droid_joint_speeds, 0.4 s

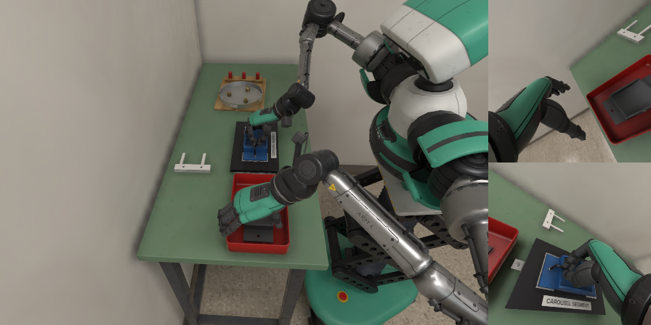R joints 124 41 -118 130 55 -79 108, 467 -99 73, 10 -1 -100, 97 -22 10, 0, tips 15 38 124, 23 53 126, 6 54 125, -10 43 56, -22 42 51. L joints 94 83 -68 129 73 -78 46, 463 279 169, 0 1 -100, -100 1 0, 96, tips 15 10 124, 21 -102 125, 4 -104 125, -12 -104 121, -28 -102 104. Torso joints 212. Base. Camera 448 622 695, 6 -70 -71, -100 -7 -2

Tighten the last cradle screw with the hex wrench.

[-0.07, -0.78, 0.14, -0.64, 1.01, -0.90, 1.45, 1.00, 0.000, 0.000, 0.000, 0.000, 0.000, 0.000, 0.000, 0.000, 0.000, 0.000, 0.000, 0.000, 0.000, 0.000, 0.000, 0.11, 0.01, -0.09, 0.00, 0.02, 0.00, 0.00, 0.00, 0.000, 0.000, 0.000, 0.000, 0.000, 0.000, 0.000, 0.000, 0.000, 0.000, 0.000, 0.000, 0.000, 0.000, 0.000, -0.003, 0.000, 0.000, 0.000]
